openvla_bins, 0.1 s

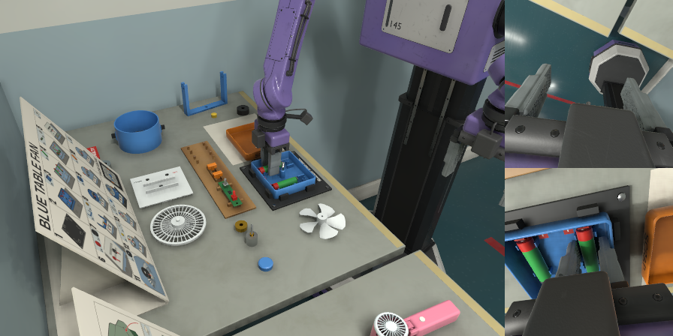R 46 -4 1058, 0 79 61, -44 -55 71, 27. L 394 25 723, 0 79 61, -64 -47 61, 94. Base. Camera 668, 0 -79 -61

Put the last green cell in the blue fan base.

128 128 128 128 128 128 86 128 128 128 128 128 128 255 128 128 128
